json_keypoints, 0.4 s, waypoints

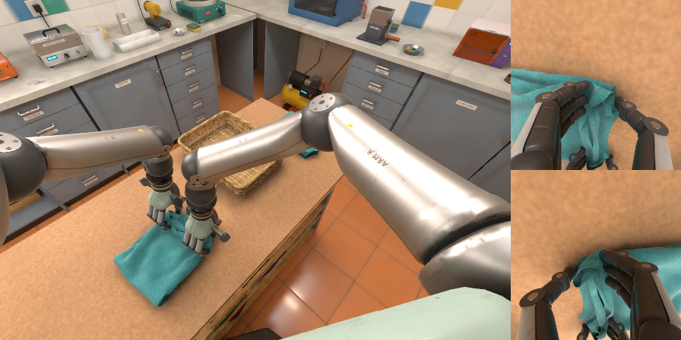R 457 63 25, -12 14 -98, -66 73 18, 44, tips 0 -41 145, 23 20 147, 0 21 147, -23 21 147. L 572 167 25, -13 14 -98, 65 -73 -19, 38, tips 0 36 145, 23 -19 147, 0 -20 147, -23 -22 147. Base. Camera 130 -19 721, 63 -15 -76, -23 -97 0
{"right": {"points": [471.1, 46.7, 142.8, 478.3, 39.8, 19.0, 436.2, 86.7, 30.5], "thumb": [0.0, -41.1, 144.8], "index": [23.0, 19.7, 146.9], "middle": [0.0, 20.6, 147.2], "ring": [-23.0, 20.9, 147.0]}, "left": {"points": [587.4, 150.9, 142.4, 590.7, 146.1, 19.1, 552.6, 188.9, 30.2], "thumb": [0.0, 35.9, 145.0], "index": [23.0, -18.5, 147.3], "middle": [0.0, -20.1, 147.1], "ring": [-23.0, -22.0, 147.2]}, "base": [0.0, 0.0, 0.000]}

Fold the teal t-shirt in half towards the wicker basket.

{"right": {"points": [467.0, 49.2, 135.5, 464.5, 52.8, 13.2, 433.3, 87.6, 24.2], "thumb": [0.0, -42.9, 145.0], "index": [23.0, 10.5, 146.4], "middle": [0.0, 10.9, 146.7], "ring": [-23.0, 11.8, 146.5]}, "left": {"points": [584.0, 155.6, 135.1, 576.6, 162.0, 13.8, 550.6, 190.8, 23.5], "thumb": [0.0, 36.0, 145.0], "index": [23.0, -8.0, 146.4], "middle": [0.0, -10.9, 146.2], "ring": [-23.0, -11.8, 146.3]}, "base": [0.1, -0.1, 0.000]}
